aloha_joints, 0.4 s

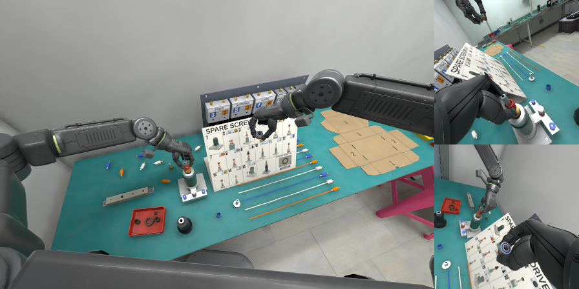R joints 99 53 -100 113 103 -49 -1, 464 -98 325, -14 6 -99, 50 87 -2, 14, tips 13 25 104, 20 51 105, 5 53 105, -9 36 47, -18 35 43. L joints 74 57 -97 105 111 -45 -33, 425 144 177, -28 -10 -96, -35 94 0, 5, tips 13 -28 104, 13 -54 105, 6 -38 53, -9 -36 47, -18 -35 42. Torso joints 785. Base. Head 4 52. Camera 129 6 698, 61 5 -79, 8 -100 0
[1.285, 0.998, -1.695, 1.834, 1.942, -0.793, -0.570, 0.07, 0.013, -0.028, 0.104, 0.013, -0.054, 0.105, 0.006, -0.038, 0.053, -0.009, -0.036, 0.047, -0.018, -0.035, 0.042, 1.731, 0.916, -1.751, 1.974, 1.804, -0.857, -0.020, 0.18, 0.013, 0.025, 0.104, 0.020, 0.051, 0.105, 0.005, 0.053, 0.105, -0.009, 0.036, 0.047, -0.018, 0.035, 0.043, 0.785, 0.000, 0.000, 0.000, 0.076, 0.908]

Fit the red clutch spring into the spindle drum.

[1.266, 0.990, -1.696, 1.820, 1.936, -0.780, -0.583, 0.00, 0.015, -0.037, 0.101, 0.015, -0.045, 0.102, 0.006, -0.038, 0.053, -0.009, -0.036, 0.047, -0.018, -0.035, 0.042, 1.731, 0.916, -1.751, 1.973, 1.805, -0.857, -0.020, 0.00, 0.016, 0.050, 0.094, 0.018, 0.040, 0.101, 0.005, 0.041, 0.099, -0.009, 0.036, 0.047, -0.018, 0.034, 0.043, 0.785, 0.000, 0.000, 0.000, 0.077, 0.907]
